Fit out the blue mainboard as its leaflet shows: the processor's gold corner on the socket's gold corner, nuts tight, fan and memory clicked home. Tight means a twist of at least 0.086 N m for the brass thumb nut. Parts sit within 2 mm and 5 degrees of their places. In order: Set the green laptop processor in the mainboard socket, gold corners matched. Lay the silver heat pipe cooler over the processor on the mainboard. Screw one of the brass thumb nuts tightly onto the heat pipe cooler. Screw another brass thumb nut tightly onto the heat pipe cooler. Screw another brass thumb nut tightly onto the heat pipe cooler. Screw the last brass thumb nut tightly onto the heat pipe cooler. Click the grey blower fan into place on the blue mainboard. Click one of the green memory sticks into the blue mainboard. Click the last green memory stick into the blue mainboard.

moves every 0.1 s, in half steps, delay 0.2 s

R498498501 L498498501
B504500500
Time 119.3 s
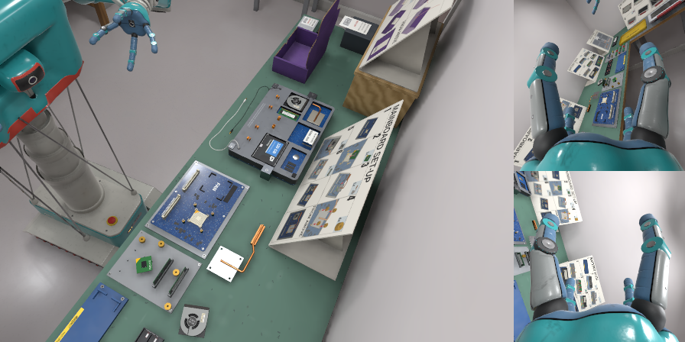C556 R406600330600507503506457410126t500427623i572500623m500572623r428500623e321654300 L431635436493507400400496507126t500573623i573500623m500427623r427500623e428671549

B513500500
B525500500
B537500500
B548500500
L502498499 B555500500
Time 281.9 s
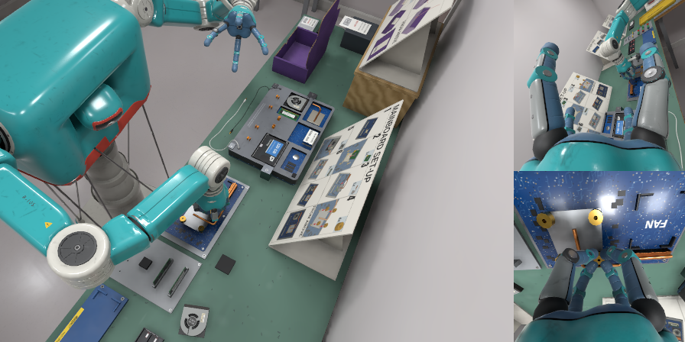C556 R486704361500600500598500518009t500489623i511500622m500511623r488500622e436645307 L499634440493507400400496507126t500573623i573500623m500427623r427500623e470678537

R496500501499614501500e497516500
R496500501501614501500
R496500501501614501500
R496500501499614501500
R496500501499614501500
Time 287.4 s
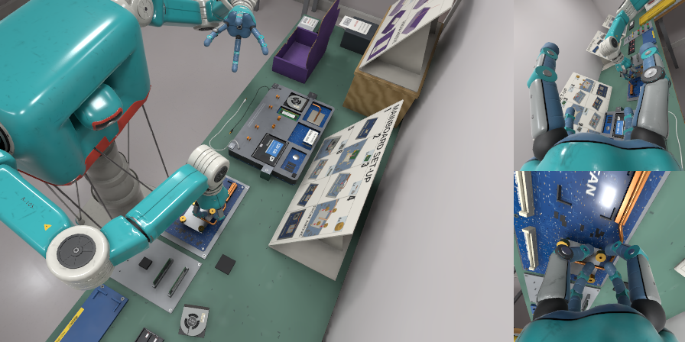C556 R485703362500600501569501427026t500480623i520500623m500520623r480500623e436646307 L499634440493507400400496507126t500573623i573500623m500427623r427500623e470677537

R497502500499388499500
R499500501500394500500
R499502501500434500500
R500504500500476500500t500504500i496500500m500496500r504500500
Rt500505500i495500500
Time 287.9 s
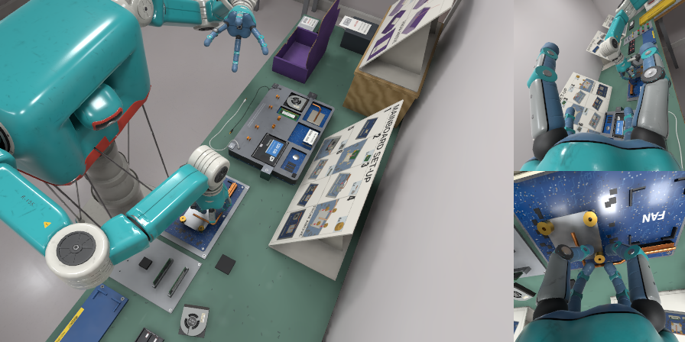C556 R485704361500600501598500522026t500480623i520500623m500520623r480500623e436644307 L499634440493507400400496507126t500573623i573500623m500427623r427500623e470677537

R497502500t500505500i495500500m500496500r504500500
Rt500505500i495500500m500496500r504500500
Rt500505500i495500500m500496500r504500500
Rt500505500i495500500m500496501r504500501
Rt500501500i494500500m500496501r504500501
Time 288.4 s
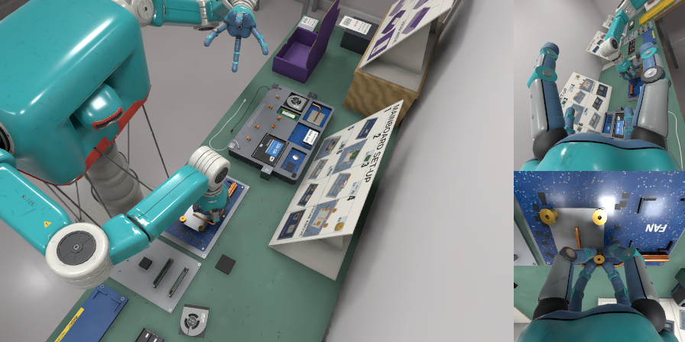C556 R486704361500600501594500533016t500486623i515500623m500515623r484500623e436644307 L499634440493507400400496507126t500573623i573500623m500427623r427500623e470677537

R499502501t500502499i498500499m500499500r501500500
Rt500508496i490500494m500491495r509500495
Rt500514492i482500488m500483489r517500489
Rt500517489i478500485m500478485r522500485
Rt500516490m500479486r521500486
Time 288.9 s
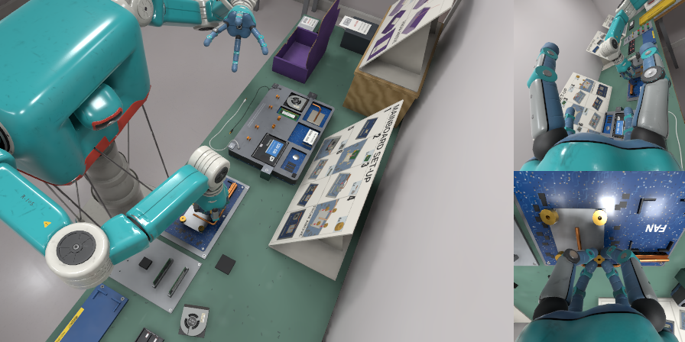C556 R486704361500600501594500533011t500488624i512500624m500513623r487500623e436644307 L499634440493507400400496507126t500573623i573500623m500427623r427500623e470677537

R499500501500508500500i479500487
R499500501500548500500r520500487
R499500501500590500500
R497500500500610500500
R497500500500614500500
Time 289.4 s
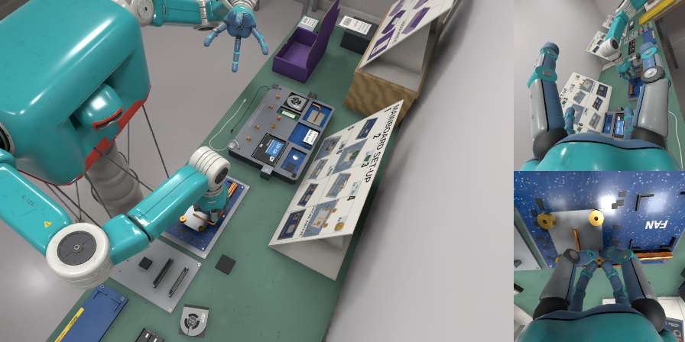C556 R486704361500600501598500518009t500489623i510500622m500512622r488500622e436645307 L499634440493507400400496507126t500573623i573500623m500427623r427500623e470677537

R497500500500614503500
R497500500500614503500
R497500500500616500500e497518500
R497500500500616500500
R496500501500614503500
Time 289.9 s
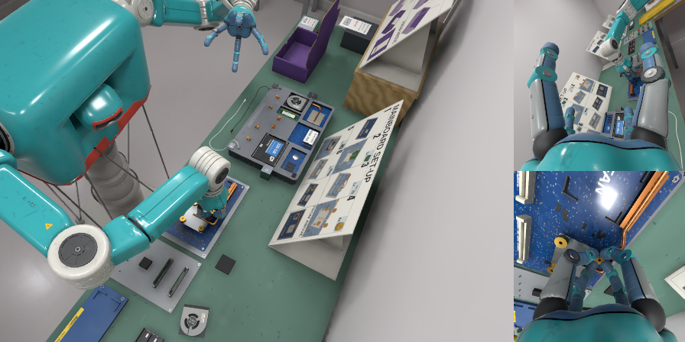C556 R486704361500600501566501425009t500489623i511500623m500512622r488500622e436646307 L499634440493507400400496507126t500573623i573500623m500427623r427500623e470677537

R496500499500614503500
R494500500499614501500
R494502500499616501500
R494502500500614503500
R494500500500614503500
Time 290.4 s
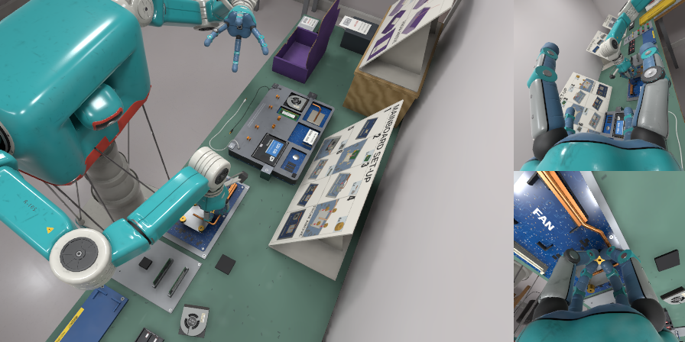C556 R486704361500600501466501406009t500490623i511500622m500512622r488500622e435650307 L499634440493507400400496507126t500573623i573500623m500427623r427500623e470677537

R493502501499614501500
R493502501499616501500
R494502500500616503500
R496502499500616503500e497522503
R494504500500614503500i477500485r518500489
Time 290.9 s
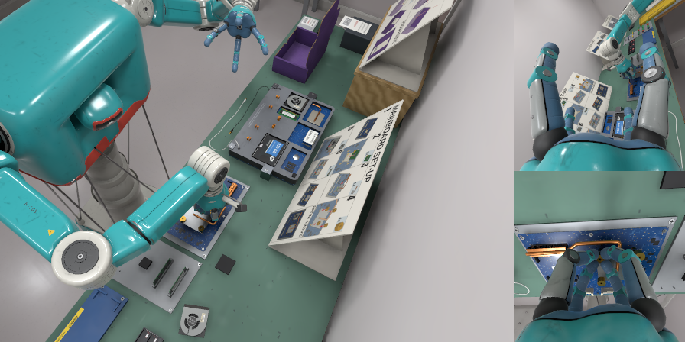C556 R486704362501600501401501484009t500490622i512500623m500512622r490500621e435652308 L499634440493507400400496507126t500573623i573500623m500427623r427500623e470677537

R493504501500614503500
R493504501500614503500
R493504501500614503500
R494504503500616503500
R494504503500614503500e496530510
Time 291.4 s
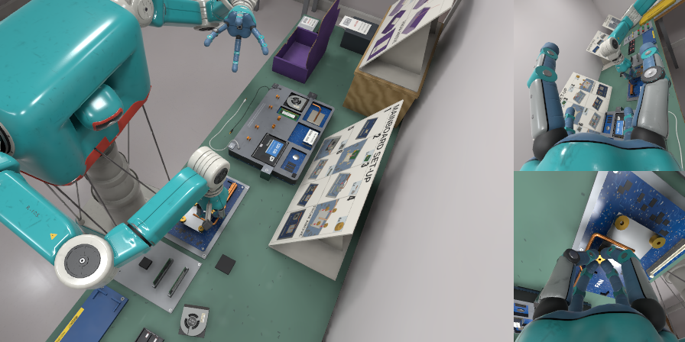C556 R486704361501600501438500579009t500490622i511500623m500512622r489500622e435657308 L499634440493507400400496507126t500573623i573500623m500427623r427500623e470678537

R494502503500614503500
R494502503500608503500t500512494i483500490m500484491r515500491
R496498501501568501500t500504498i494500497m500494497r506500497
R496494501500524500500t500499500i501500500m500501500r499500500
R496494501t500498500i502500500m500502500r498500500
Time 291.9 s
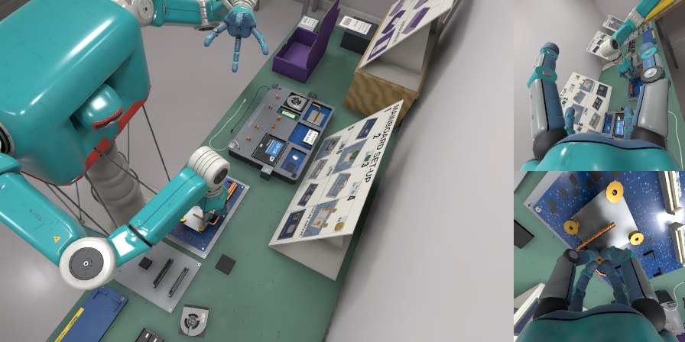C556 R486704361500600501537499593009t500489623i511500623m500512622r488500622e434662311 L499634440493507400400496507126t500573623i573500623m500427623r427500623e470677537

Rt500497500i503500500m500503500r498500500
Rt500496500i504500500m500503500r497500500
Rt500494500i507500500m500506500r494500500
Rm500504500r493500500
Rr496500500
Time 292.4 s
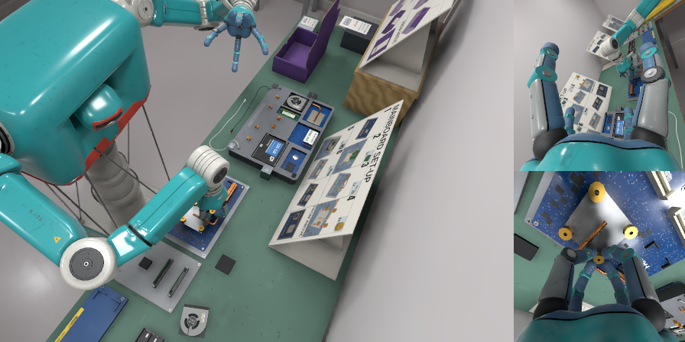C556 R485704361500600501547499588016t500486623i514500623m500515623r484500623e434663311 L499634440493507400400496507126t500573623i573500623m500427623r427500623e470678537

R499496501500494500500t500498500r499500501
R499494501500454500500
R500492500500410500500
R500494500501392499500r501500500
R500496500501388499500
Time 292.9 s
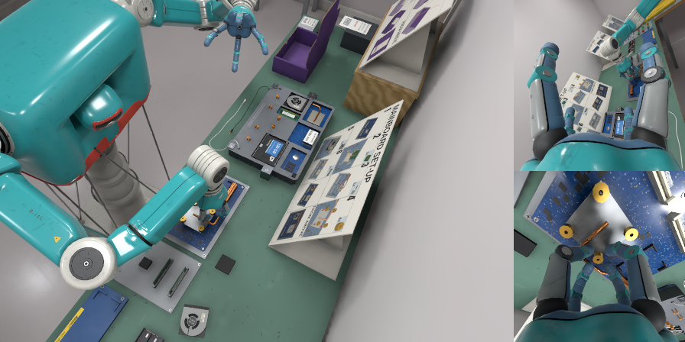C556 R485703362500600501534499594026t500480623i520500623m500519623r479500623e434662310 L499634440493507400400496507126t500573623i573500623m500427623r427500623e470678537

R497498500500386500500
R500496500500388500500
R499496501501388499500
R499496499501388499500
R499496499500386497500
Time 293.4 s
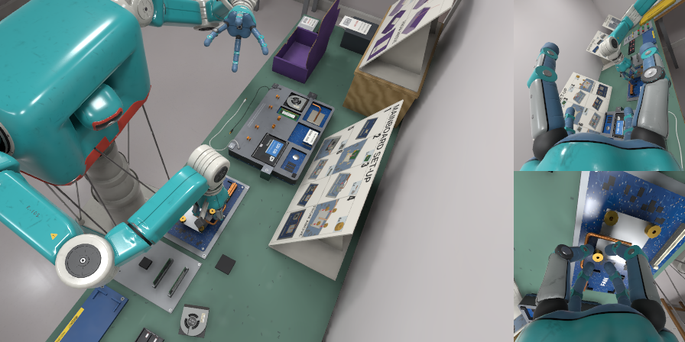C556 R486703362500600501435499576026t500480623i520500623m500519623r480500623e435656309 L499634440493507400400496507126t500573623i573500623m500427623r427500623e470677537

R499498501500386497500
R499498501500388500500
R500496500500388500500
R500496500501386499500
R499496501501388499500
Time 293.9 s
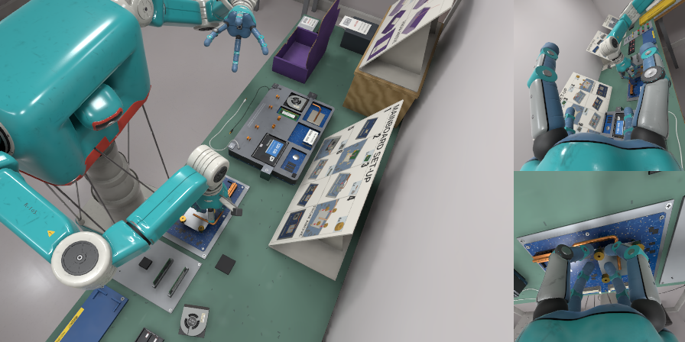C556 R485703362500600501402500480026t500480623i520500623m500519623r480500623e435652308 L499634440493507400400496507126t500573623i573500623m500427623r427500623e470678537

R499498501499388499500
R497498500499386499500
R497496500501388499500
R500496500501388499500
R500498500500388500500
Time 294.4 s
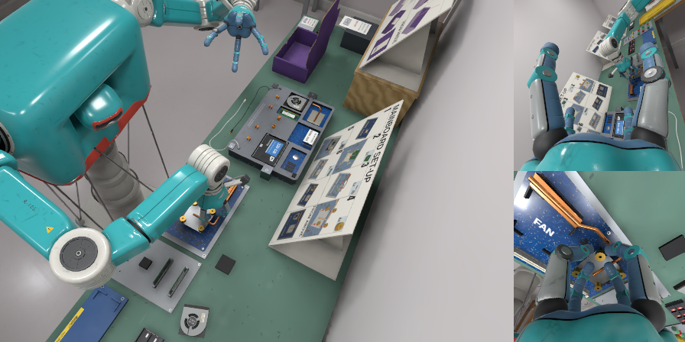C556 R485703361500600501470501405026t500480623i520500623m500519623r480500623e436649307 L499634440493507400400496507126t500573623i573500623m500427623r427500623e470678537

R499498501500388500500
R499498501500388500500
R500496500501386499500
R500498500501386499500
R497500500499388499500
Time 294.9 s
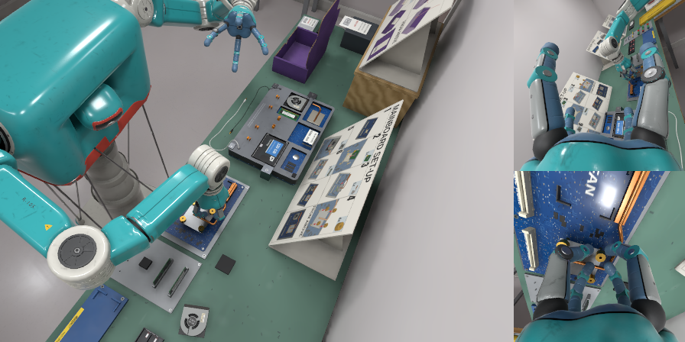C556 R485703361500600501568501427026t500480623i520500623m500519623r480500623e436646307 L499634440493507400400496507126t500573623i573500623m500427623r427500623e470678537

R497502500499388499500
R499500501501394499500
R500502500500434500500
R500504500500478500500t500505500i496500500m500497501r505500500
R499502501500496500500m500496501r505500500
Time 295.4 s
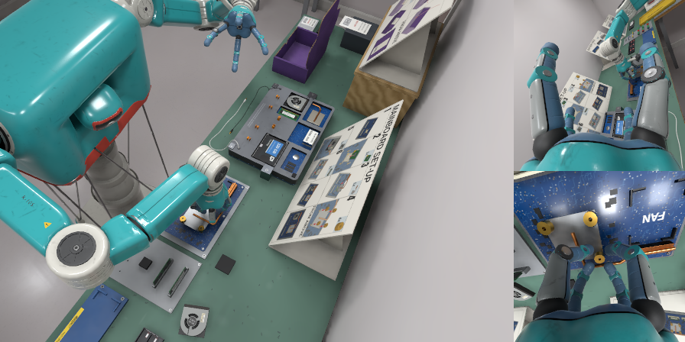C556 R485704362500600501597500523026t500480623i520500623m500519623r480500623e436645307 L499634440493507400400496507126t500573623i573500623m500427623r427500623e470678537

Rt500505500i495500500m500496500r505500500
R497504500t500505500i495500500m500495500r505500500
Rt500505500i495500500m500495500r505500500
Rt500505500i495500500m500495500r505500500
Rt500500499i495500500m500495500r499500500
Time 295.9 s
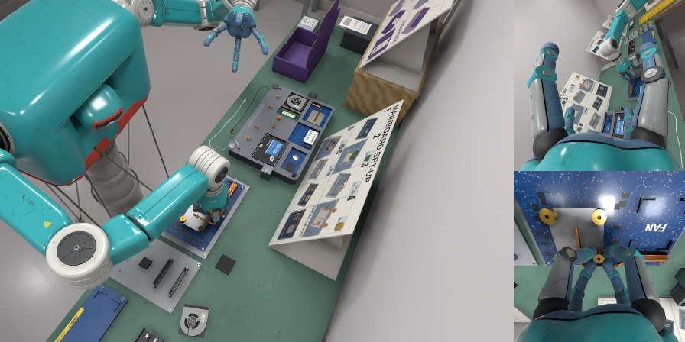C556 R486704361501600501594499533016t500486623i515500623m500515623r486500623e436645307 L499634440493507400400496507126t500573623i573500623m500427623r427500623e470678537

Rt500504498i496500498m500496498r504500498
Rt500511494i488500493m500488493r513500493
Rt500516491i481500487m500481488r521500488
Rt500517490i478500486m500478486r523500486
Ri479500486
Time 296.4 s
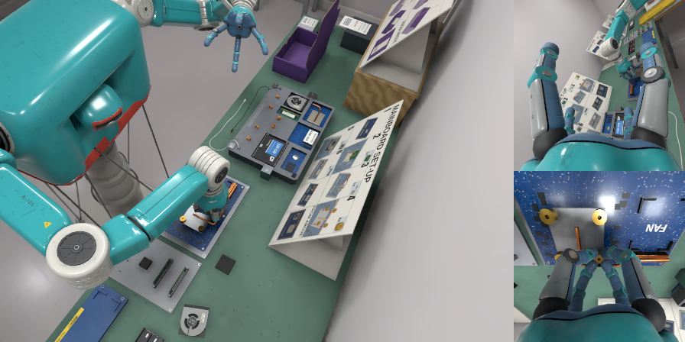C556 R486704361500600501594499533010t500488623i511500623m500512623r488500623e436645307 L499634440493507400400496507126t500573623i573500623m500427623r427500623e470678537

R497500500500510500500
R497500500500548500500
R497500500501590501500
R497500500500610503500
R497502500500614503500
R496502501499614501500e497518500
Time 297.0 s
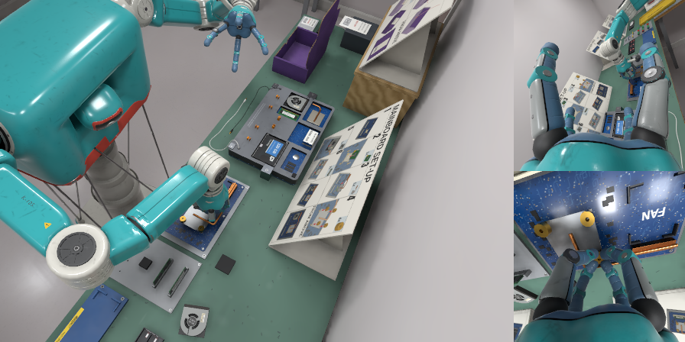C556 R486704361500600501600500499009t500489623i511500622m500511622r488500622e436645307 L499634440493507400400496507126t500573623i573500623m500427623r427500623e470678537

R496500501500614500500
R496502501500614500500
R496502501500614503500
R496502501500614503500
R496500501500614500500
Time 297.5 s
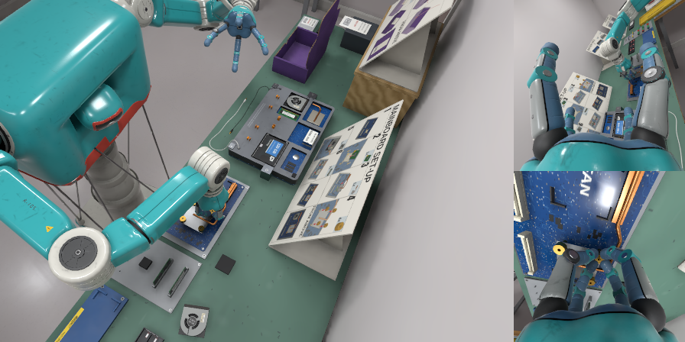C556 R486704361501600501548500412009t500489623i511500622m500511622r489500622e436648307 L499634440493507400400496507126t500573623i573500623m500427623r427500623e470678537

R496502501500614500500
R496502501500614503500
R496502501500614503500
R496502501500614500500
R496502501500614500500e497522503
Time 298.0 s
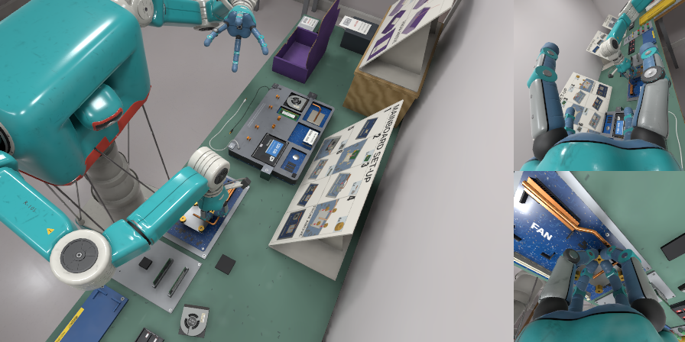C556 R486704361500600501447501415009t500489623i511500622m500511623r489500622e435651308 L499634440493507400400496507126t500573623i573500623m500427623r427500623e470678537

R496502501500614503500
R496502501500616503500
R496502499499616501500t500515492m499478486r519500488
R494504500500616503500
R494504500500616503500
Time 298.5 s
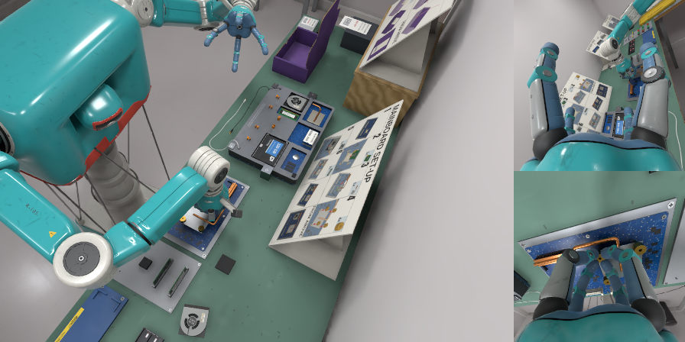C556 R486704362501600501400501505009t500489623i512500623m500511623r490500622e435655308 L499634440493507400400496507126t500573623i573500623m500427623r427500623e470678537

R494506500500614503500
R494510500500616503500i482500489m500483489e497530508
R496510501500616503500i481500488m500482488r519500488e496532510
R494510500500614503500
R494512500500616503500
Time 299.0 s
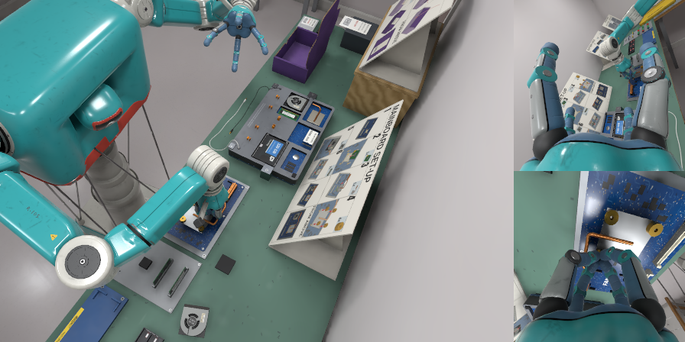C556 R486703361501600501456500590003t500493622i510500622m500509622r491500622e434659309 L499634440493507400400496507126t500573623i573500623m500427623r427500623e470678537

R494510500500608503500
R494506500500570503500t500506495i487500492m500488492r512500492
R494504500t500496499i500500498m500501498r500500498
Rt500489501i509500501m500510501r491500501
R494502500t500488502i511500502m500512502r489500502
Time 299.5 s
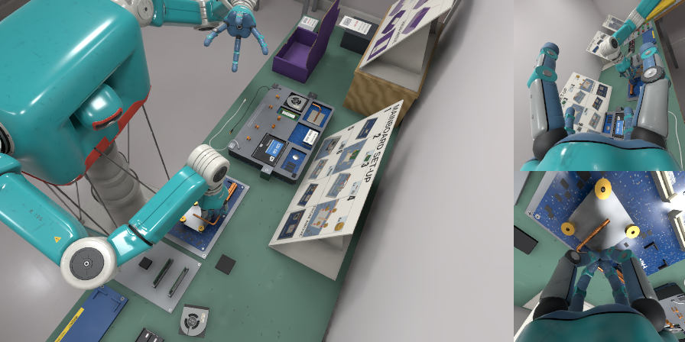C556 R486703361501600500543499590003t500492622i510500622m500509622r491500622e434663311 L499634440493507400400496507126t500573623i573500623m500427623r427500623e470678537

Rt500487503i511500503r488500503
R497500500501502501500t500495501i505500501r489500502
Rt500499500m500502500r497500500
Rt500502500
R500498500500492500500r502500500
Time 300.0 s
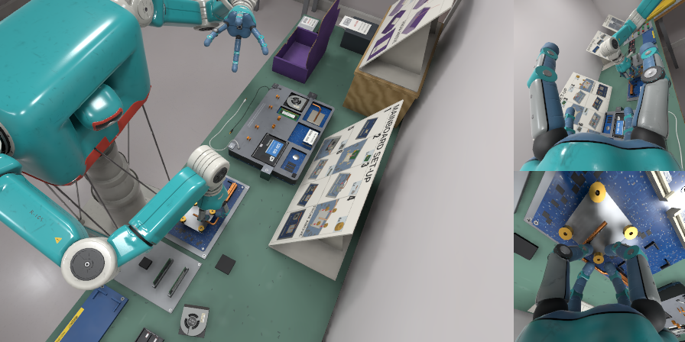C556 R485703361500600501546499589028t500478623i520500623m500520623r479500623e434664311 L499634440493507400400496507126t500573623i573500623m500427623r427500623e470678537

R500496500499452499500t500501500
R499492501500408497500
R499492501501388499500r501500500
R499496501500386500500
R500498500500384500500
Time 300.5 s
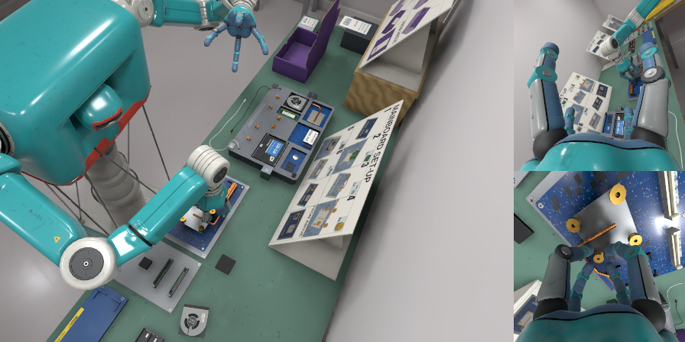C556 R486703361501600501512499599027t500480623i520500623m500520623r479500623e434661310 L499634440493507400400496507126t500573623i573500623m500427623r427500623e470678537

R499498501500384500500
R499496499501384499500
R497496500501384499500
R500496500500382497500
R499496501501384499500
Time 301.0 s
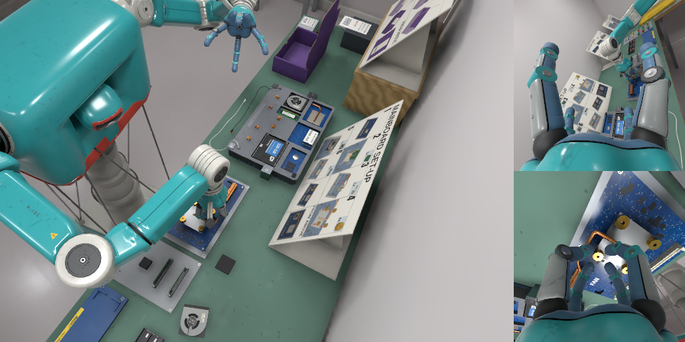C556 R485703362500600501418499557027t500480623i520500623m500520623r480500623e435656309 L499634440493507400400496507126t500573623i573500623m500427623r427500623e470678537

R499498501500384500500
R500498500500384500500
R500498500501384499500
R499498499501382499500
R497498500500384497500
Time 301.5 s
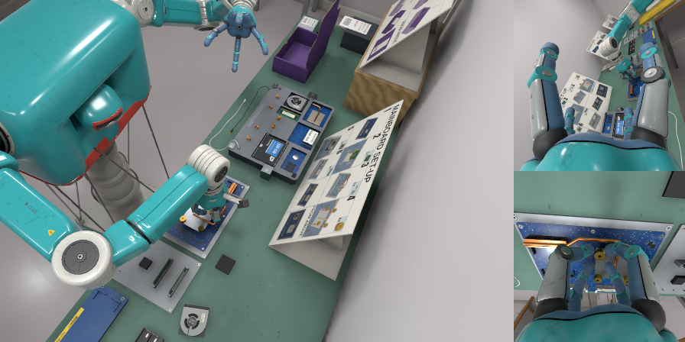C556 R485703362500600501412500452027t500480623i520500623m500520623r480500623e435652308 L499634440493507400400496507126t500573623i573500623m500427623r427500623e470678537

R499500501500384497500
R499500501500384500500
R500500500500392500500
R500502500500432500500
R499504501500476500500t500504500i496500500m500497500r504500500
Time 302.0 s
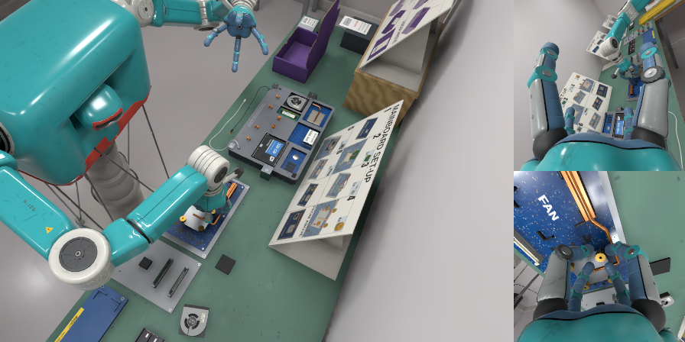C556 R485704361500600501502501400027t500480623i520500623m500520623r480500623e436649307 L499634440493507400400496507126t500573623i573500623m500427623r427500623e470678537

Rt500505500m500496500
Rt500505500i496500501r505500500
R497504500t500505500i496500501m500496501r505500500
Rt500505500i496500500m500496500r505500500
Rt500505500i495500500m500496500r505500500
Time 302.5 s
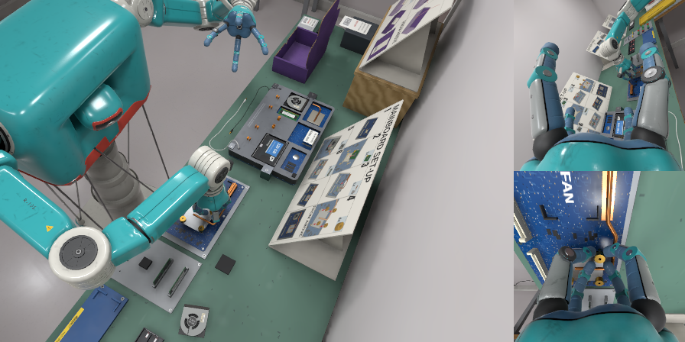C556 R486704362500600501533501406019t500485623i516500623m500517623r483500623e436648307 L499634440493507400400496507126t500573623i573500623m500427623r427500623e470678537

Rt500501500i495500500m500495500r503500500
Rt500504498i497500498m500497499r505500498
Rt500510494i487500493m500487493r514500492
Rt500517490i479500486m500479487r523500485
Rt500518488i476500483m500477484r525500483
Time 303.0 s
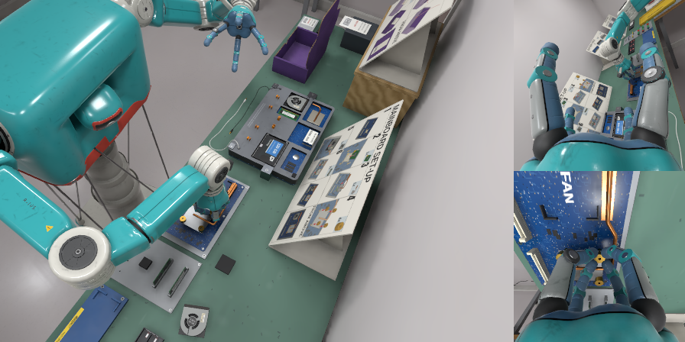C556 R486704361500600501533501406012t500488624i513500623m500514623r487500624e436648307 L499634440493507400400496507126t500573623i573500623m500427623r427500623e470678537

Rt500517489i476500484m500477485r523500484
R497504500500508500500
R499504499500544500500t500516490
R499504499500580500500e497518500
R496504499499598501500
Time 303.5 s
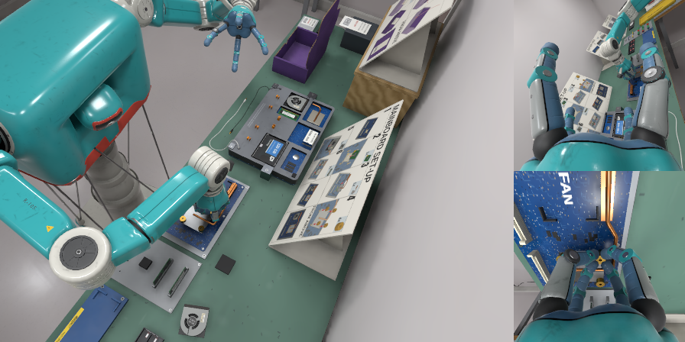C556 R486704362500600501527501404009t500490622i512500622m500513622r489500622e436649307 L499634440493507400400496507126t500573623i573500623m500427623r427500623e470678537

R496502499500604503500
R496504499500606503500
R496504496499606501500t500514491i477500485r521500486
R496504490499606501500t500512492m500474483r517500489
R493506490500608503500t500509494i476501484m501473482r516501490
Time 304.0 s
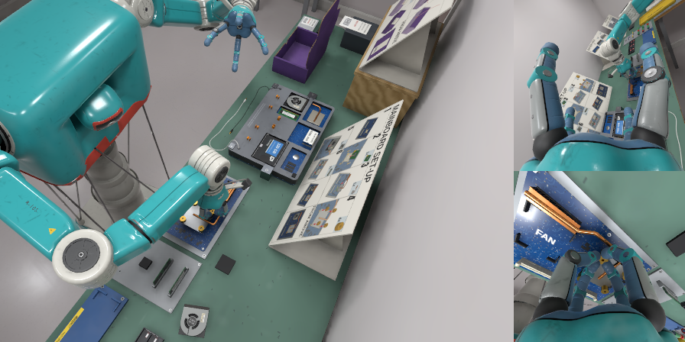C556 R486704363501600502441502419009t500493621i513500622m500516623r493500620e436652308 L499634441493507400400496507126t500573623i573500623m500427623r427500623e470678537

R492510494500606503500t500509494i478500486m500474483r520500486
R492512497499606504500t500511493m500478486
R492512500499606504500e494530506
R492514500500604503500e494530506
R492514500501604504500e496526504
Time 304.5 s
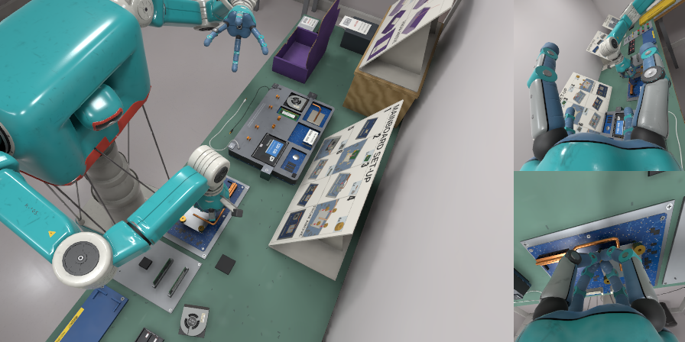C556 R486703361501600501400501503003t500494620i510500621m500511621r491500621e435654308 L499634440493507400400496507126t500573623i573500623m500427623r427500623e470678537

R493514501501598504500
R493516501500564503500
R493516501500526503500
R493514501
R493512501
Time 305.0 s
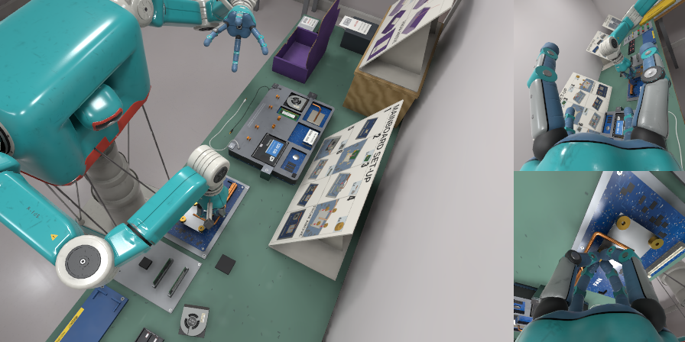C556 R486703361502600501428501569004t500494621i510500621m500511621r491500621e435658309 L499634440493507400400496507126t500573623i573500623m500427623r427500623e470678537

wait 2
R493508501t500510493i481500488m500482489r518500488
R493504501t500501498i492500495m500492495r508500495
Rt500491502i505500501m500505501r494500501
R493502501501494501500t500487502i510500502m500510502r489500502
R494500503500458500500t500486503i512500503m500512503r488500503
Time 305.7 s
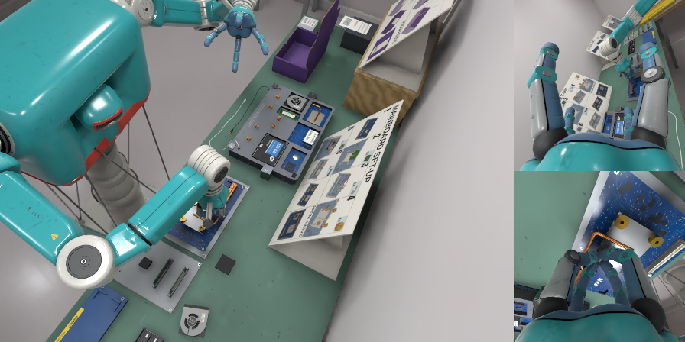C556 R486703361501600501429500570004t500493620i510500621m500510621r491500621e435658309 L499634440493507400400496507126t500573623i573500623m500427623r427500623e470678537

R497498500500422500500t500487503i508500502m500507502
R500494500500404500500t500496501i503500501r496500501
R500494500501400499500t500501500r499500500
R500496500501398499500t500502500
R499498501500398500500r501500500
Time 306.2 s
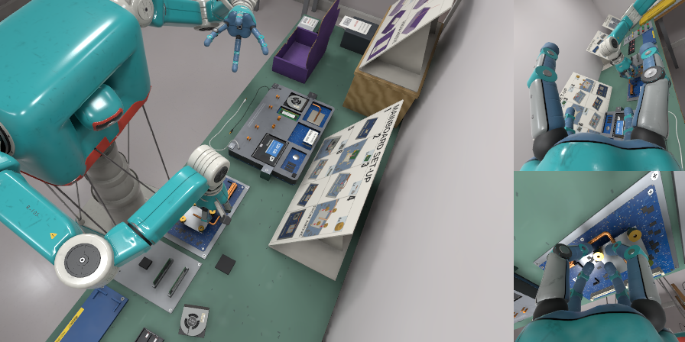C556 R485703361500600501402500519029t500478623i520500623m500520623r479500624e435656308 L499634440493507400400496507126t500573623i573500623m500427623r427500623e470678537

R497498500499398499500
R499496501501398499500
R500498500501398499500
R499498499501398499500
R499498499500398500500
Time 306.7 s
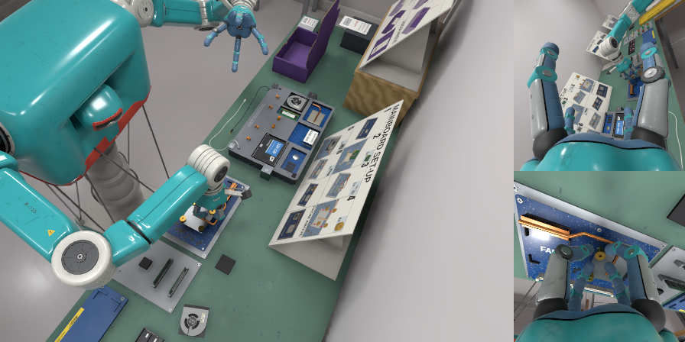C556 R485703362500600501429501430027t500480623i520500623m500520623r480500624e435652308 L499634440493507400400496507126t500573623i573500623m500427623r427500623e470678537

R499500501499398499500
R499502501501400499500
R499500501501406499500
R500502500500442500500
R499504501500480500500t500505500i495500500m500496500r505500500
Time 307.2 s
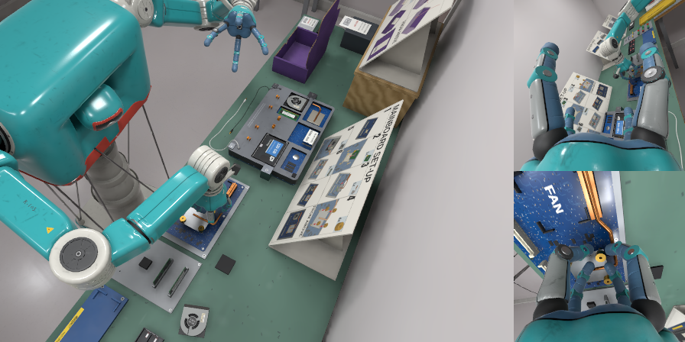C556 R485704361500600501515501401027t500480623i520500623m500520623r480500624e436649307 L499634440493507400400496507126t500573623i573500623m500427623r427500623e470678537

R499504501500496500500t500506500i495500500m500495500r506500500
R497504500t500506500i495500500r506500500
Rt500506500i495500500m500495500r506500500
Rt500506499i495500500m500495500r506500499
Rt500506499i495500500r507500499
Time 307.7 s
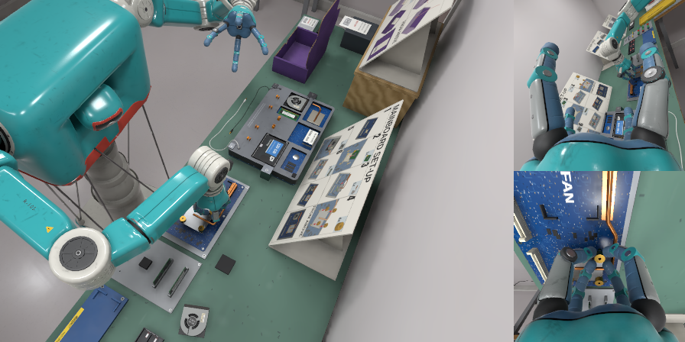C556 R486704361500600501533501406016t500486623i515500623m500516623r485500624e436649307 L499634440493507400400496507126t500573623i573500623m500427623r427500623e470678537

Rt500504498i496500498m500496498r507500497
Rt500510494i486500492m500486492r516500491
Rt500516489i477500484m500478485r524500483
Rt500517489i475500483m500475484r526500482
Rm500476484r525500483
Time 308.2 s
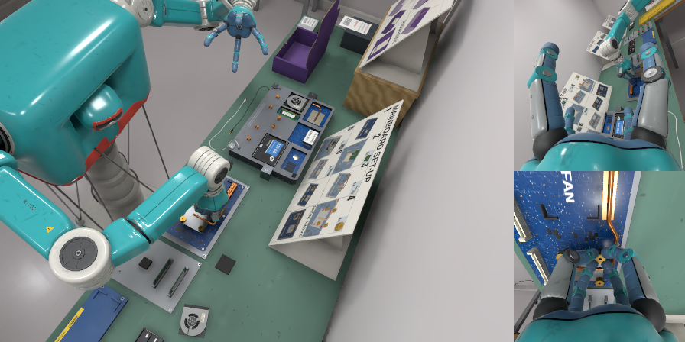C556 R486704361500600501533501406011t500489623i513500623m500513623r489500624e436649307 L499634440493507400400496507126t500573623i573500623m500427623r427500623e470678537

R500502500r524500483
R500504500500510500500
R499504499500546500500
R499504499500584500500
R500504497499604501500r522500485
R499504496500610503500
